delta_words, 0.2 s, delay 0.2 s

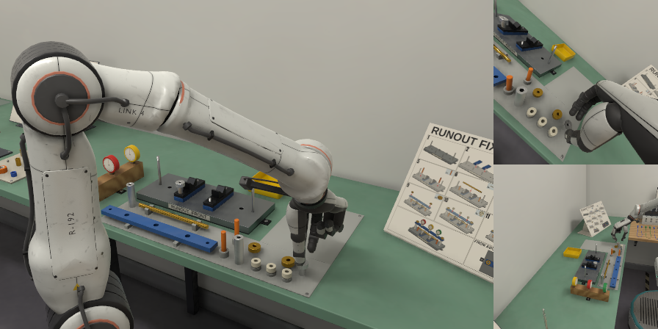R 125 600 853, -1 100 0, 35 0 94, 33, tips 21 39 177, 33 94 178, 9 94 178, -14 57 93, -31 56 84. Base. Camera 651, 0 42 91, 100 0 0

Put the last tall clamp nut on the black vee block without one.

R down 17 away 4 tipaway 0 open 1t500500500m500500500r500500500l500500500 B500500500
